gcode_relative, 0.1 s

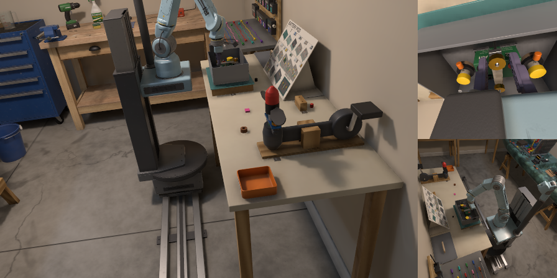R 343 -216 950, -1 0 -100, -6 100 0, 33. Base. Camera 225 -1924 1539, 1 85 -52, 99 -7 -11

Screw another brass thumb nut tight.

G91 G1 X3.2 Y1.6 Z0.0 A0.2 B0.0 C12.8 S33.1
